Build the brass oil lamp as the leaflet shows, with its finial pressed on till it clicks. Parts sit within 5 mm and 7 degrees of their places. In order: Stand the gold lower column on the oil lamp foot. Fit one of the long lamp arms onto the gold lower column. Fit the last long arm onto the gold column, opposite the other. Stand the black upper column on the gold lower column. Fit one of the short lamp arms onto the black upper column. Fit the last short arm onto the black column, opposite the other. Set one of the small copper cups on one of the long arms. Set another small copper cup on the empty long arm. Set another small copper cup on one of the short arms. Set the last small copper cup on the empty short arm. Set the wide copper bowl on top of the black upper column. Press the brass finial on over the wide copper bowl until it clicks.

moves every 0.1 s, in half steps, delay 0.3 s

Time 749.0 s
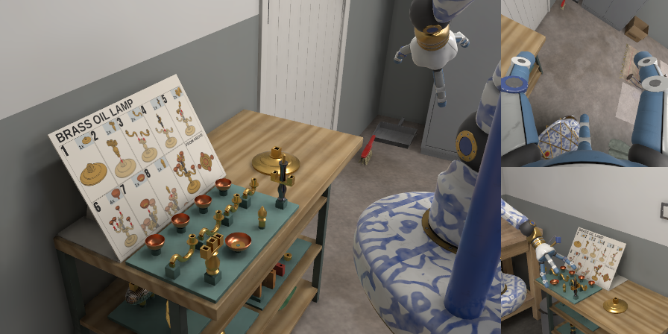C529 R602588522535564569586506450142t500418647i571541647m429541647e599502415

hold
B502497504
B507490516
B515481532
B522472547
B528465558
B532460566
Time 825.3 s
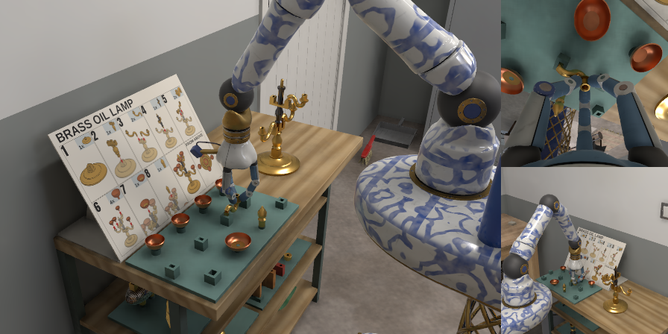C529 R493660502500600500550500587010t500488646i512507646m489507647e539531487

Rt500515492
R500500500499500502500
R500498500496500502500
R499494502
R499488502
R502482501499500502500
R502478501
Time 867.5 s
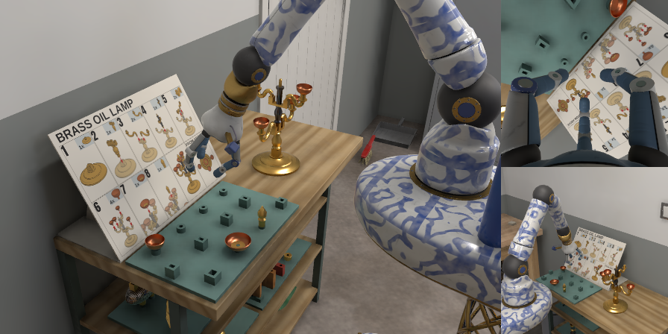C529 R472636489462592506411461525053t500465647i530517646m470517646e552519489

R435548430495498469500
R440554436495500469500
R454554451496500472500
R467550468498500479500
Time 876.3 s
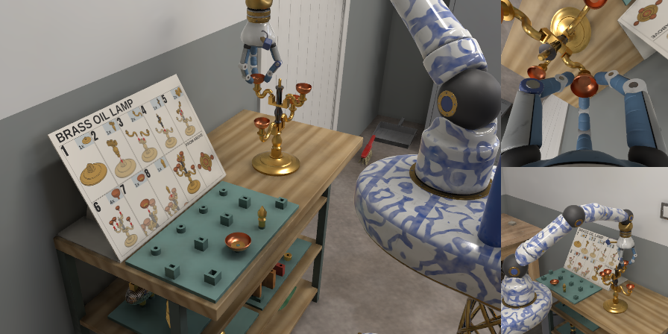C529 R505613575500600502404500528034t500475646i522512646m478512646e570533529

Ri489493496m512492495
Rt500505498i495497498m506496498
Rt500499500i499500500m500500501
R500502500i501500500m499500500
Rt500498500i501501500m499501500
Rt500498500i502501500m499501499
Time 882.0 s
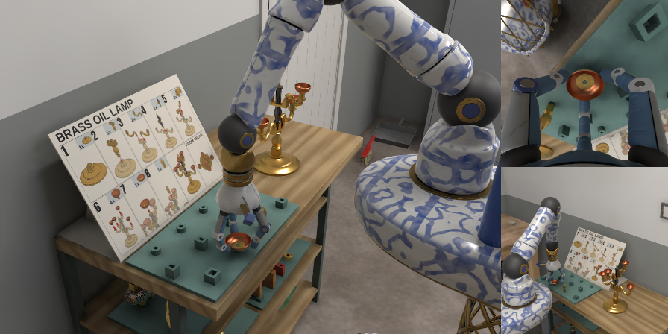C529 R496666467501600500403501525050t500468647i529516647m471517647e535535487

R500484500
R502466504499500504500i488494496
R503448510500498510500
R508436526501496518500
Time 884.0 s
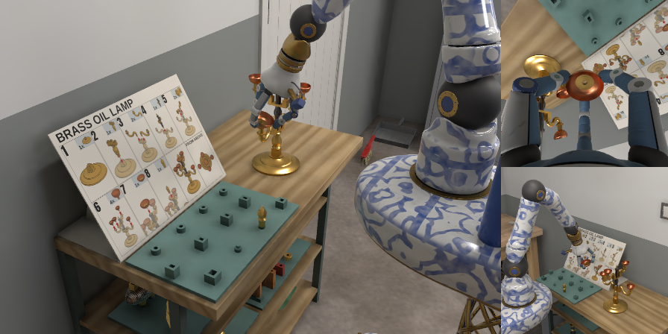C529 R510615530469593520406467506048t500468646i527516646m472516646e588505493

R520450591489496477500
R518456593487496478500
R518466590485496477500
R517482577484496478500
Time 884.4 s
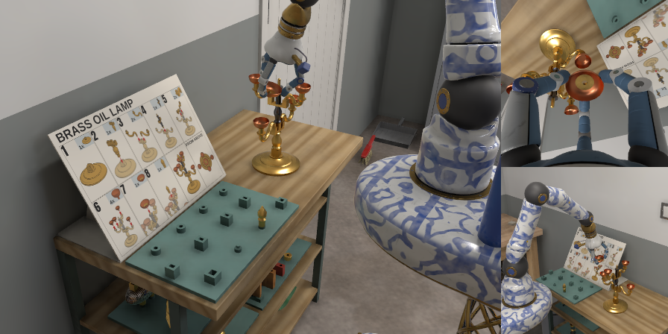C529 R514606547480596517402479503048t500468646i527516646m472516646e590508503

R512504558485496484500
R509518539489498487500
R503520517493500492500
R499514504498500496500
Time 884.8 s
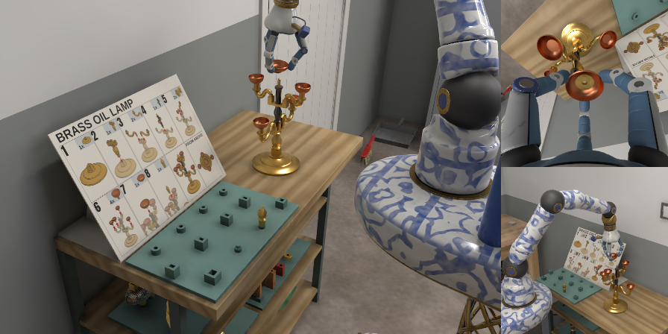C529 R518600564495600504400495501048t500468646i527516646m472516646e586518518

R500506500m512491495
hold
R500500500500500500500
hold
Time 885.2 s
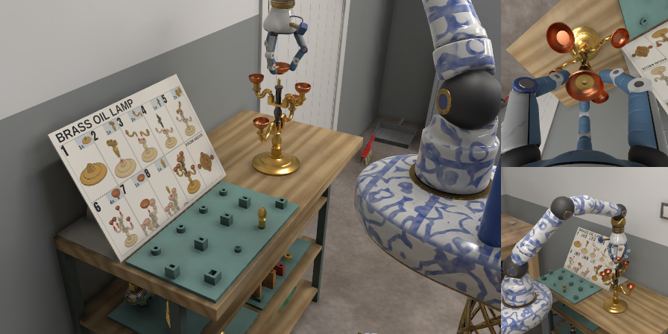C529 R519603568500600500400500500048t500468646i527516646m472516646e584521522

hold
R501500498
R501504498
R501506498500502500500
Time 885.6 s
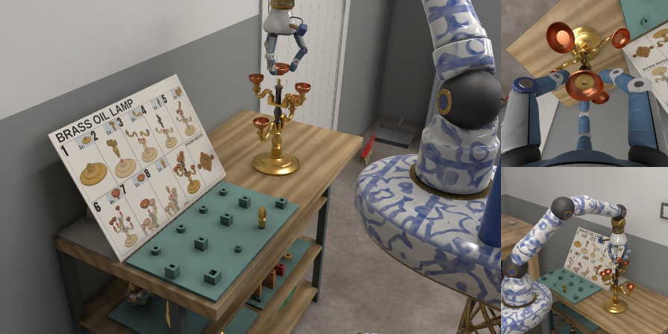C529 R519604568500600500400500500048t500468646i527516646m472516646e583521522

R500506500
R500506500
R500506500
R500508500
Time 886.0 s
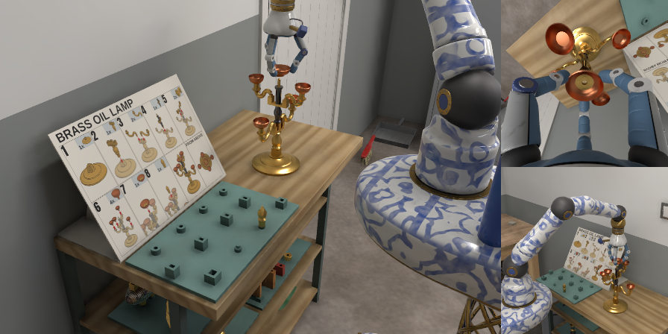C529 R519605567500600500400500501048t500468646i527516646m472516646e583521522

R500510500
R500510500
R501510498
R501510498
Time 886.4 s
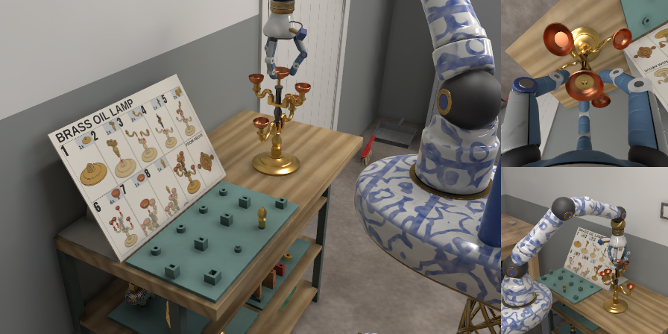C529 R519607568500600500400500501048t500468646i527516646m472516646e583522523

R500510500i489493496m512492495
R500510500
R500512500
R502510501
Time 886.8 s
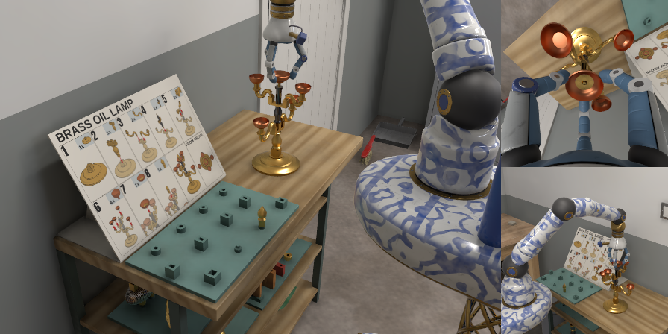C529 R519609567500600500400500501048t500468646i527516646m472516646e583522523

R500508500
R500506500
R500506500
R500504500
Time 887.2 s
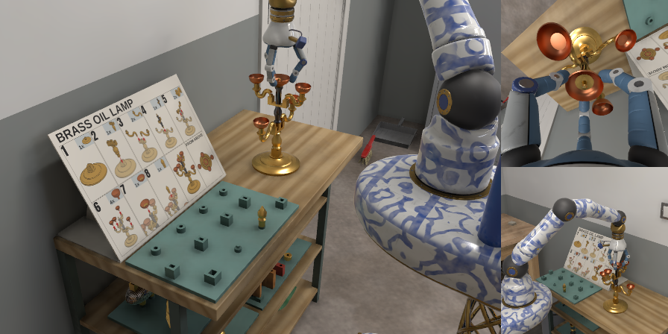C529 R519612567500600500400500501048t500468646i528515646m472516646e583523524

hold
hold
R500502500500502500500t500505499i494497498m506496498
Rt500499500i500500501m500500501
R500500500i501501500m499500500
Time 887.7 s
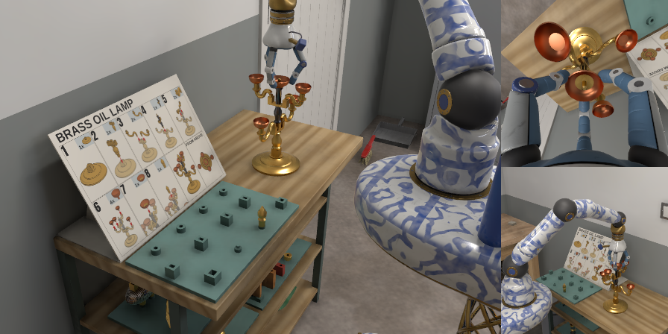C529 R519612567500600500400500501048t500468646i527515646m472516646e583523524

Rt500498500i502501500m499501500
Rt500498500i502501500m498501500
R500496500t500497500i503501500m498501500
R500486500t500494500i507504500m494503500e507498500
R501472498502500501500t500494500i506504500m495503500e511492496
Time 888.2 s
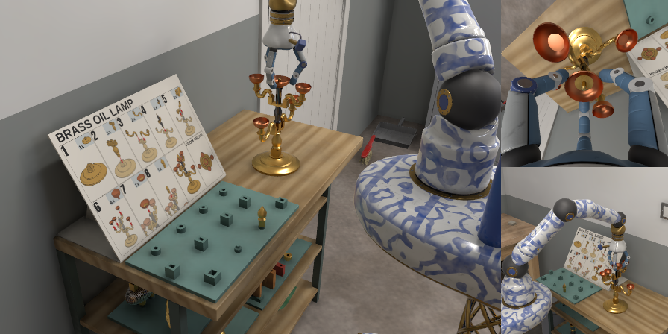C529 R519613567500600500400500502052t500465646i529516646m470517646e583523524

R502456494510500507500i505504500m496503500
R501444486517500515500
R498448469520500517500
R494466451519500519500
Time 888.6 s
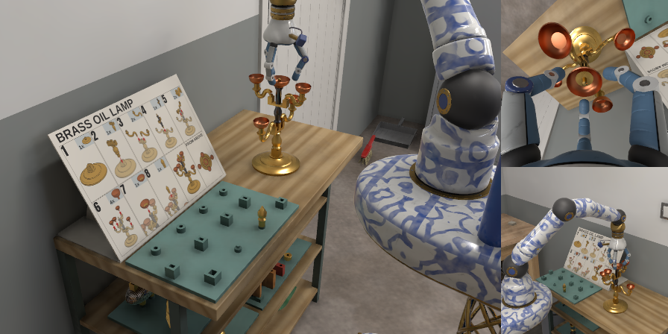C529 R519605567496600505400496502066t500459646i536520646m465520646e585520522

R489500430519498521500
R491528411518498523500
R491546404515498523500
R488556404510498520500m499500501
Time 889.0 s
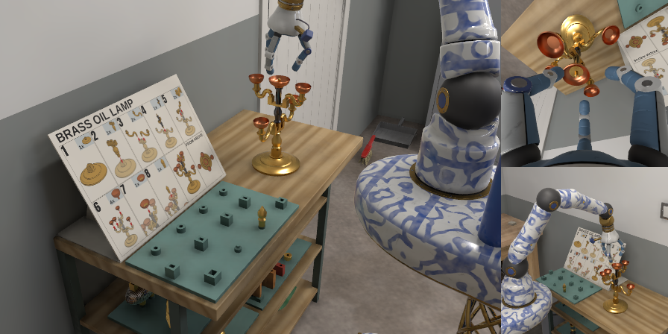C529 R517602555481596519402481499067t500459646i536521646m465521646e591509505

R486562408501498513500
R486562408492498507500
R488562409490498503500
R486562408490496500500
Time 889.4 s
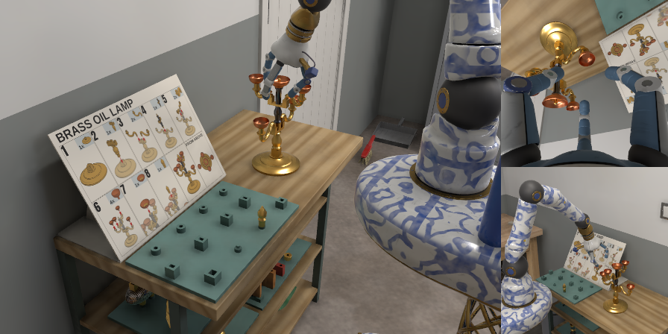C529 R515612537470592524405470497067t500459646i536521646m464521647e591504492

R485562409488496499500
R485560412488498496500
R485562409484498488500
R484564411483498480500
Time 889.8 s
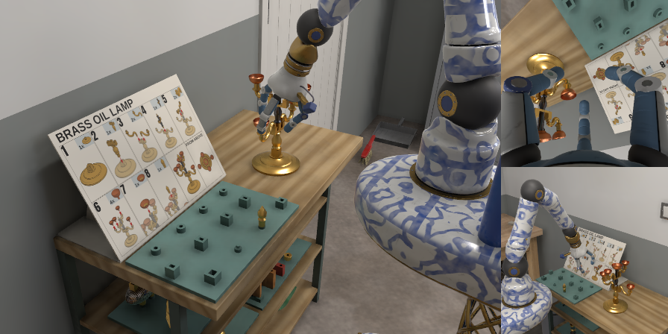C529 R512625517469593517405469497067t500459646i536521646m463521647e584505492

R484568417483498475500
R486572425486498472500e417554538
R490570443489500472500
R492562464492500477500
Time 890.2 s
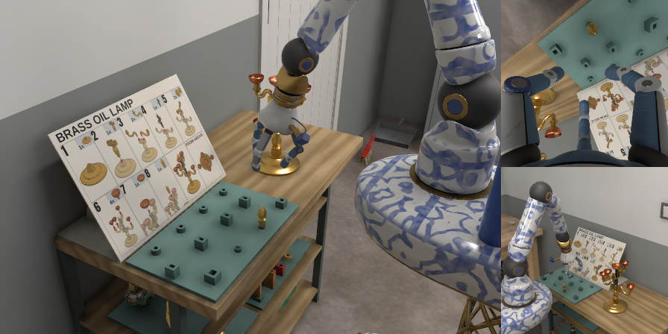C529 R510639498481598506402481499067t500459646i536521646m463521647e569512496

R496544482495500484500
R498528493497500490500
R500514497
hold
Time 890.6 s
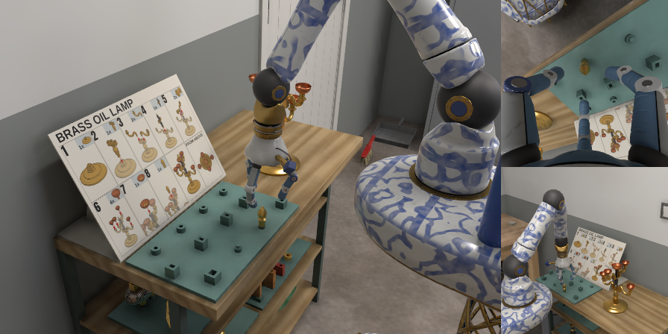C529 R508653489499600501400499500067t500459646i536521646m463521647e554523502

hold
hold
R500510503t500505501i496498501m506497500
R502522501t500511501i491495501m510494500
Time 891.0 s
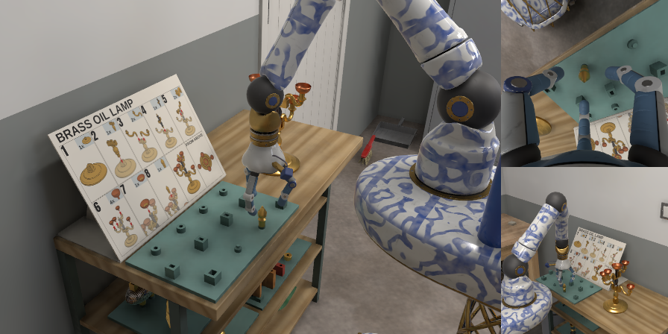C529 R508655488501600500400501500067t500459646i536521646m463521647e552525502

R500536500t500512500i490494500m511494499
R500542500t500513500i489494500m511494500
R499536502t500506500i490494500m505497500
R499522502t500505500i495497500m505498500
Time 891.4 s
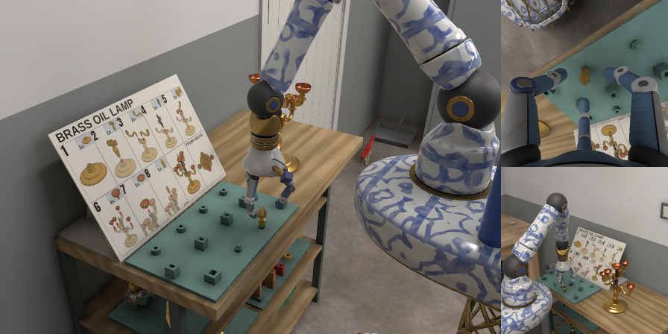C529 R509659488501600500400501500050t500468647i529517647m472516647e549527502

R502510501t500501500m502499500
Rt500505498i496498498m506497498
Rt500502500i498499500m502499500
Rt500503499i496498499m504498499
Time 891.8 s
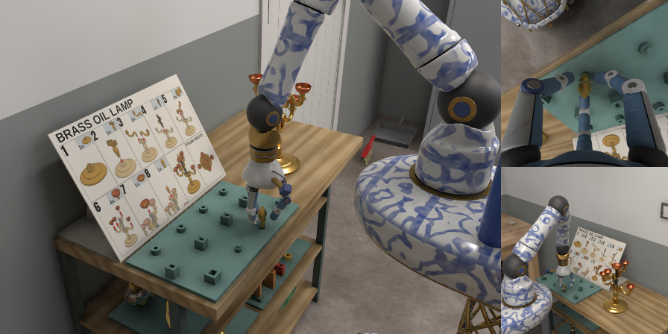C529 R509665489501600500400501500034t500475647i521512647m478513647e545531502

Rt500500501i500500501m500500501
Rt500504500i497498500m503498500
Ri497498500m503498500
Rt500505500i496498500m504497500
Rt500504500i496498500m504498500
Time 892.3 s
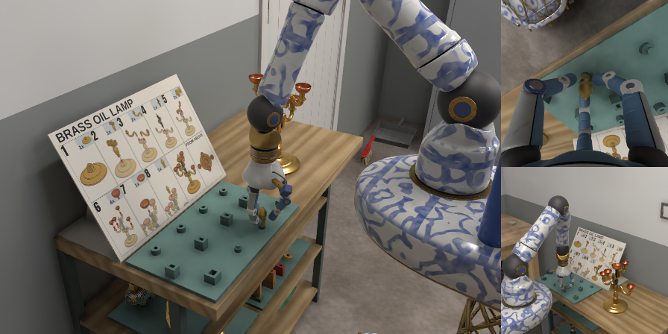C529 R509665489501600500400501500027t500478646i519511646m481511646e545530502

Rt500504500i496498500m504498500
Rt500504500i496497500m504498500
Rt500501500i500499500m504497500
Rt500511494i485491491m515491491
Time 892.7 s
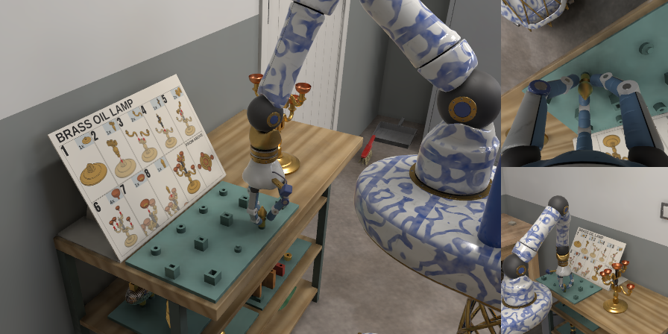C529 R509665489501600500400501500016t500484646i514509647m486508647e545530502

Rt500528481i466480470m534481470
Rt500537470i457476452m541476452
Rt500531477i462479462m537479462
R500498500t500528480i463479466m535479466
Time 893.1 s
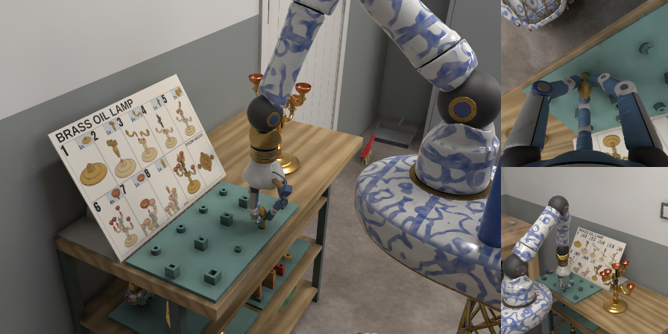C529 R509665489500600500400500500010t500487645i512507646m489506646e545530502

R500488500t500527481
R500472500499500502500
R504452505501500508500
R505436514504500515500
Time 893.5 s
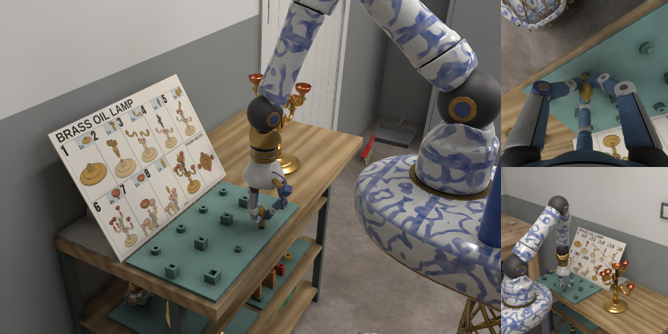C529 R508663489500600500400500500008t500489644i512507645m490507645e546530502

R508422536508500523500t500531477i460478459m538477459
R512416558510500530500t500534472i458476451m541476451
R514420572513500529500t500537468i456475444m543475444
R515428578515500526500i456475445
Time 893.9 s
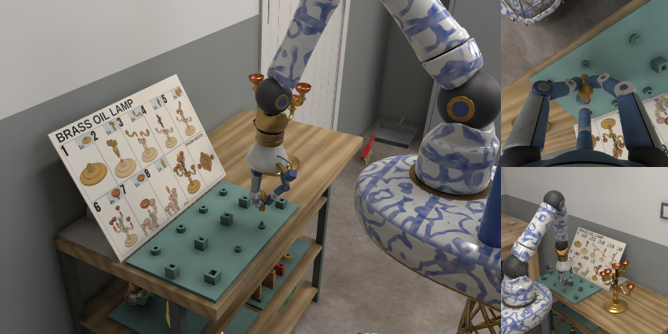C529 R509648494486599504401486499008t500489644i512507645m490506645e558519499

R514432585516502519500t500536469
R515434588513502512500
R514434589512502504500
R512434588512502501500
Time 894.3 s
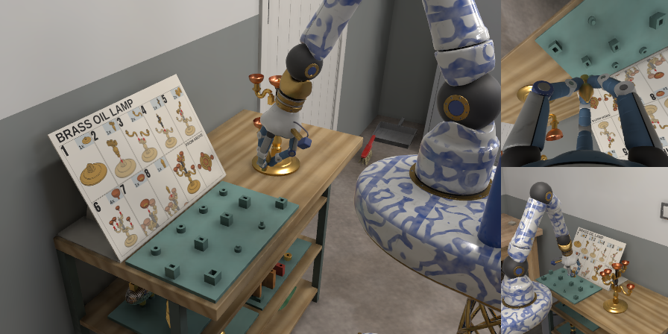C529 R511635509470595513405470498008t500490643i512507645m490507645e576508493

R513436587511502498500
R515436588508502496500
R512434588503502492500e530500520
R511434590499502487500
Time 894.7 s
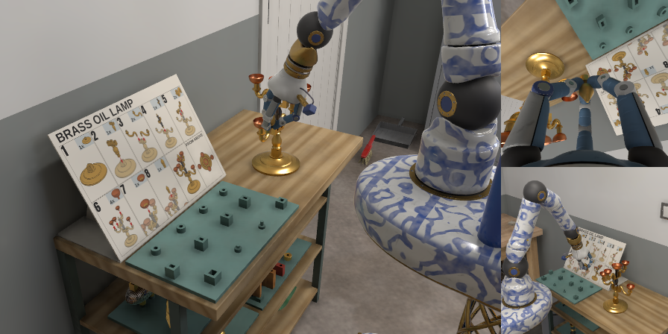C529 R514620529468593521405469496008t500490643i512507645m490507645e588505494

R512436591491502481500
R511438590485500477500
R509448589482500474500
R508462583479502475500
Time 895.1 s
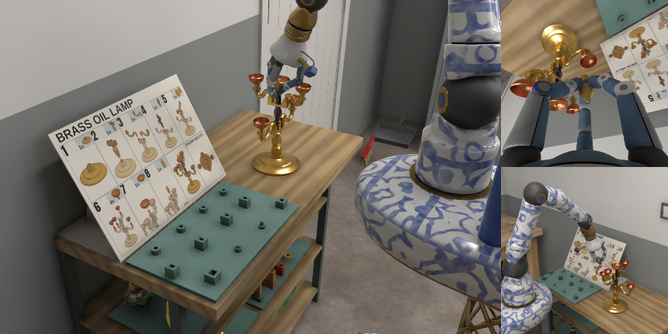C529 R516606548477595520403477498008t500490643i512507645m490507645e592507501

R507488565481502479500
R504512545486500485500
R501520523490500490500
R500520507493500492500t500535470i455476444
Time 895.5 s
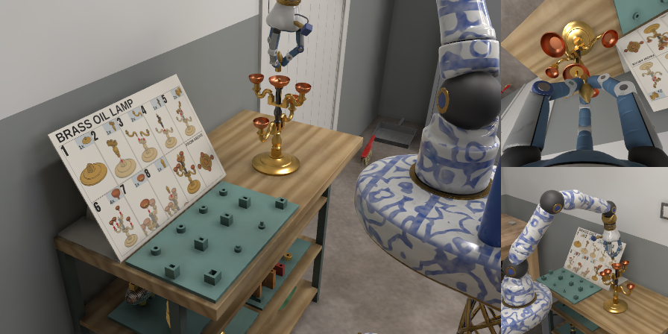C529 R519598565495600505400495500008t500490643i512507645m490507645e588516517

hold
R500504500
hold
hold
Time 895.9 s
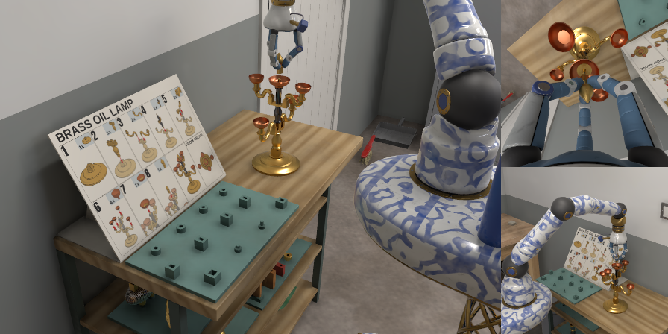C529 R519602567500600499400500500008t500490643i511507645m490507645e584521523

hold
R503502500501502506500
R503506500503502510500
R503506500503502512500t501535471m543474443
R503506500503502512500
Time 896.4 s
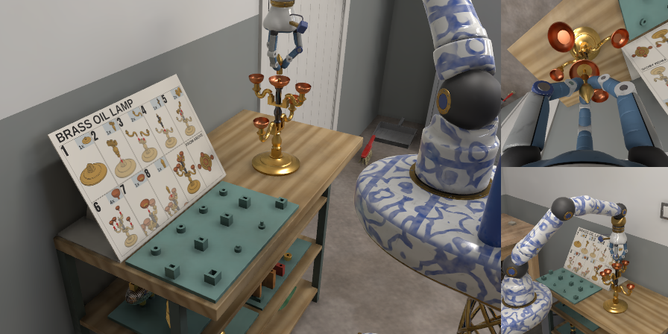C529 R519602568500600500400500500008t500490643i511507645m490507645e585521523

R503506500
R503508500501500506500
R500510500
R500510500
